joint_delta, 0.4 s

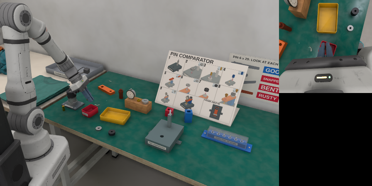R joints 8 4 139 132 -44 122, 371 -157 90, -1 -51 -86, -100 3 0, 5. Torso joints 391. Camera -673 -610 746, 86 16 -49, 18 -98 0

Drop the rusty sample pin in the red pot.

R502521529458543545495
